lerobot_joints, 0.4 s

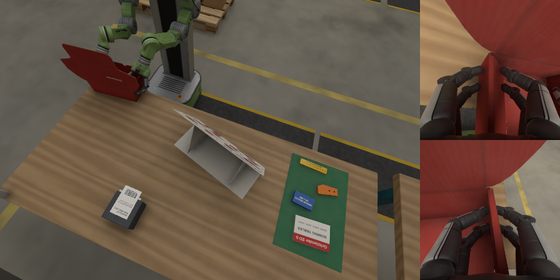R joints -16 -17 59 80 9 -84 128, 634 -101 847, 80 -3 -60, -1 -100 3, 3, tips 18 -6 145, 18 13 146, -18 14 144, -18 -5 145. L joints -3 -30 88 61 35 -89 131, 614 136 857, 68 -18 -71, 8 -95 31, 28, tips 18 24 145, 18 -19 144, -18 -25 145, -18 29 145. Torso joints 537. Base. Camera 1161 740 1716, -43 -12 -89, -36 93 4
{"right_j1.pos": -16.5, "right_j2.pos": -16.9, "right_j3.pos": 59.1, "right_j4.pos": 80.1, "right_j5.pos": 8.8, "right_j6.pos": -84.4, "right_j7.pos": 128.4, "right_grip.pos": 2, "right_thumb_x.pos": 18.3, "right_thumb_y.pos": -6.2, "right_thumb_z.pos": 144.9, "right_index_x.pos": 18.4, "right_index_y.pos": 12.8, "right_index_z.pos": 145.9, "right_middle_x.pos": -18.4, "right_middle_y.pos": 14.3, "right_middle_z.pos": 144.4, "right_ring_x.pos": -18.4, "right_ring_y.pos": -5.0, "right_ring_z.pos": 145.2, "left_j1.pos": -2.6, "left_j2.pos": -30.1, "left_j3.pos": 87.9, "left_j4.pos": 60.7, "left_j5.pos": 35.0, "left_j6.pos": -88.8, "left_j7.pos": 131.5, "left_grip.pos": 22, "left_thumb_x.pos": 18.2, "left_thumb_y.pos": 24.4, "left_thumb_z.pos": 144.8, "left_index_x.pos": 18.4, "left_index_y.pos": -19.5, "left_index_z.pos": 144.3, "left_middle_x.pos": -18.4, "left_middle_y.pos": -24.6, "left_middle_z.pos": 145.1, "left_ring_x.pos": -18.4, "left_ring_y.pos": 29.2, "left_ring_z.pos": 145.4, "t1.pos": 537.0, "forward.pos": 0.0, "left.pos": 0.0, "turn_left.pos": 0.0}

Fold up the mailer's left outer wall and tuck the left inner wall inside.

{"right_j1.pos": -16.5, "right_j2.pos": -16.9, "right_j3.pos": 58.9, "right_j4.pos": 80.0, "right_j5.pos": 8.7, "right_j6.pos": -84.4, "right_j7.pos": 128.4, "right_grip.pos": 0, "right_thumb_x.pos": 18.3, "right_thumb_y.pos": 15.4, "right_thumb_z.pos": 131.6, "right_index_x.pos": 18.4, "right_index_y.pos": -24.3, "right_index_z.pos": 121.9, "right_middle_x.pos": -18.4, "right_middle_y.pos": -15.5, "right_middle_z.pos": 127.0, "right_ring_x.pos": -18.4, "right_ring_y.pos": 21.0, "right_ring_z.pos": 130.2, "left_j1.pos": -7.6, "left_j2.pos": -31.5, "left_j3.pos": 85.1, "left_j4.pos": 64.5, "left_j5.pos": 21.4, "left_j6.pos": -84.0, "left_j7.pos": 130.5, "left_grip.pos": 0, "left_thumb_x.pos": 18.2, "left_thumb_y.pos": 13.3, "left_thumb_z.pos": 141.6, "left_index_x.pos": 18.4, "left_index_y.pos": -4.4, "left_index_z.pos": 139.2, "left_middle_x.pos": -18.4, "left_middle_y.pos": -8.7, "left_middle_z.pos": 140.1, "left_ring_x.pos": -18.4, "left_ring_y.pos": 11.6, "left_ring_z.pos": 140.9, "t1.pos": 536.8, "forward.pos": 0.1, "left.pos": 0.0, "turn_left.pos": 0.0}
